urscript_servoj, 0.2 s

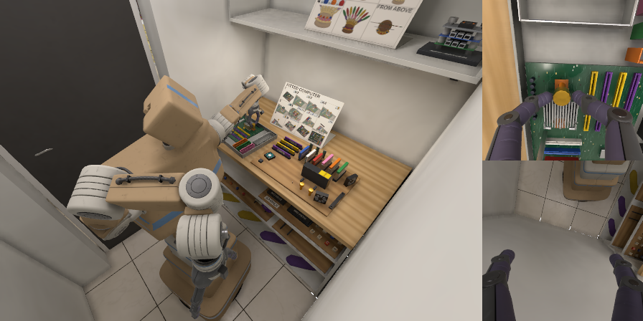R joints 153 4 -146 69 -85 71 35, 404 -243 379, 0 0 -100, 0 100 0, 126, tips 0 -74 146, 0 74 147. L joints -28 108 -117 70 65 25 -165, -66 732 72, 0 0 -100, -23 -97 0, 26, tips 0 21 146, 0 -22 147. Torso joints 479. Base. Camera 560 -347 953, -40 59 -70, 84 54 -3
servoj([2.6636, 0.0637, -2.5431, 1.2019, -1.4806, 1.2470, 0.6112]) # right
rq_move(0) # right
set_thumb([0.000, -0.074, 0.146]) # right
set_index([0.000, 0.074, 0.147]) # right
servoj([-0.4903, 1.8893, -2.0439, 1.2257, 1.1268, 0.4398, -2.8864]) # left
rq_move(203) # left
set_thumb([0.000, 0.021, 0.146]) # left
set_index([0.000, -0.022, 0.147]) # left
set_torso([0.479])
set_base([0.000, 0.000, 0.0000])

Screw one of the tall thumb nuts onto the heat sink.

servoj([2.6629, 0.0629, -2.5443, 1.2008, -1.4801, 1.2478, 0.6108]) # right
servoj([-0.4902, 1.8897, -2.0422, 1.2253, 1.1251, 0.4405, -2.8848]) # left
rq_move(198) # left
set_thumb([0.000, 0.023, 0.146]) # left
set_base([0.000, 0.000, -0.0003])
